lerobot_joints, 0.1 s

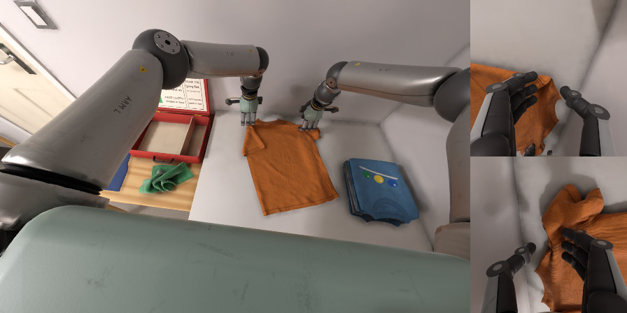R joints 96 27 -125 67 -50 5 -51, 711 -260 48, 27 -1 -96, -96 -11 -26, 42, tips 0 -30 145, 23 29 147, 0 29 146, -23 29 147. L joints 96 -4 -125 52 -60 18 -22, 681 16 74, 15 0 -99, 98 11 15, 37, tips 0 28 145, 23 -26 147, 0 -26 146, -23 -26 146. Torso joints 742. Base. Camera 124 6 652, 50 6 -86, 12 -99 0
{"right_j1.pos": 95.5, "right_j2.pos": 26.8, "right_j3.pos": -125.0, "right_j4.pos": 67.4, "right_j5.pos": -50.3, "right_j6.pos": 5.1, "right_j7.pos": -51.0, "right_grip.pos": 33, "right_thumb_x.pos": 0.0, "right_thumb_y.pos": -30.4, "right_thumb_z.pos": 145.2, "right_index_x.pos": 23.0, "right_index_y.pos": 29.0, "right_index_z.pos": 146.8, "right_middle_x.pos": 0.0, "right_middle_y.pos": 28.9, "right_middle_z.pos": 146.5, "right_ring_x.pos": -23.0, "right_ring_y.pos": 29.2, "right_ring_z.pos": 146.6, "left_j1.pos": 95.9, "left_j2.pos": -4.0, "left_j3.pos": -124.8, "left_j4.pos": 52.4, "left_j5.pos": -59.8, "left_j6.pos": 17.8, "left_j7.pos": -21.5, "left_grip.pos": 29, "left_thumb_x.pos": 0.0, "left_thumb_y.pos": 28.2, "left_thumb_z.pos": 144.9, "left_index_x.pos": 23.0, "left_index_y.pos": -26.4, "left_index_z.pos": 146.6, "left_middle_x.pos": 0.0, "left_middle_y.pos": -26.4, "left_middle_z.pos": 146.3, "left_ring_x.pos": -23.0, "left_ring_y.pos": -26.3, "left_ring_z.pos": 146.4, "t1.pos": 741.6, "forward.pos": 0.0, "left.pos": 0.0, "turn_left.pos": 0.0}

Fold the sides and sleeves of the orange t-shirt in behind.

{"right_j1.pos": 97.4, "right_j2.pos": 27.1, "right_j3.pos": -124.4, "right_j4.pos": 67.0, "right_j5.pos": -53.2, "right_j6.pos": 8.5, "right_j7.pos": -51.4, "right_grip.pos": 33, "right_thumb_x.pos": 0.0, "right_thumb_y.pos": -30.6, "right_thumb_z.pos": 145.2, "right_index_x.pos": 23.0, "right_index_y.pos": 29.1, "right_index_z.pos": 146.7, "right_middle_x.pos": 0.0, "right_middle_y.pos": 28.8, "right_middle_z.pos": 146.4, "right_ring_x.pos": -23.0, "right_ring_y.pos": 29.4, "right_ring_z.pos": 146.6, "left_j1.pos": 97.8, "left_j2.pos": -2.4, "left_j3.pos": -123.5, "left_j4.pos": 55.8, "left_j5.pos": -61.3, "left_j6.pos": 18.4, "left_j7.pos": -21.3, "left_grip.pos": 30, "left_thumb_x.pos": 0.0, "left_thumb_y.pos": 28.1, "left_thumb_z.pos": 144.9, "left_index_x.pos": 23.0, "left_index_y.pos": -26.5, "left_index_z.pos": 146.5, "left_middle_x.pos": 0.0, "left_middle_y.pos": -26.6, "left_middle_z.pos": 146.2, "left_ring_x.pos": -23.0, "left_ring_y.pos": -26.5, "left_ring_z.pos": 146.4, "t1.pos": 741.6, "forward.pos": -0.2, "left.pos": 0.0, "turn_left.pos": 0.0}
